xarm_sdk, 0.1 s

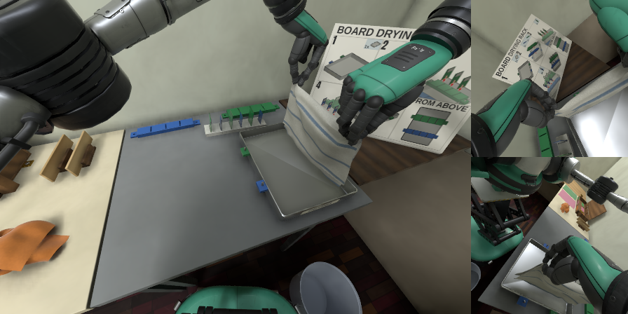R 433 -205 177, 0 0 -100, -32 95 0, 0, tips 18 39 123, 23 55 124, 4 45 125, -10 43 56, -22 42 51. L 625 -147 194, 0 1 -100, -33 95 1, 0, tips 13 -40 122, 25 -48 125, 5 -54 123, -10 -43 56, -22 -42 51. Base. Head 1 32. Camera 216 2 369, 65 2 -76, 2 -100 -1
right.set_servo_cartesian([433.0, -204.9, 177.4, -179.8, -0.3, -161.1])
right.set_gripper_position(0)
right.move_thumb(18.0, 39.2, 122.7)
right.move_index(23.5, 54.8, 124.0)
right.move_middle(4.0, 45.4, 124.5)
right.move_ring(-10.0, 42.7, 56.1)
right.move_little(-21.7, 41.5, 51.2)
left.set_servo_cartesian([625.4, -146.8, 193.6, 179.6, 0.4, -161.0])
left.set_gripper_position(0)
left.move_thumb(13.1, -40.2, 122.1)
left.move_index(24.7, -47.9, 124.8)
left.move_middle(5.5, -54.2, 122.6)
left.move_ring(-10.3, -42.6, 55.9)
left.move_little(-21.8, -41.6, 50.7)
base.move(0.0, 0.0, 0.0)
head.move(1.4, 32.4)

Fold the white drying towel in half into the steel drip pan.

right.set_servo_cartesian([420.6, -171.1, 174.9, -180.4, -0.1, -161.6])
right.set_gripper_position(2)
right.move_thumb(16.6, 49.5, 118.5)
right.move_index(22.4, 49.9, 122.1)
right.move_middle(4.7, 39.0, 120.3)
right.move_ring(-10.1, 43.0, 55.9)
right.move_little(-21.0, 40.7, 52.1)
left.set_servo_cartesian([611.9, -113.3, 193.1, 179.7, 0.1, -161.0])
left.move_thumb(16.6, -49.5, 118.8)
left.move_index(21.0, -38.9, 121.1)
left.move_middle(5.4, -53.0, 122.1)
left.move_ring(-10.5, -42.3, 56.1)
left.move_little(-21.3, -41.3, 50.9)
base.move(0.1, 0.0, 0.0)
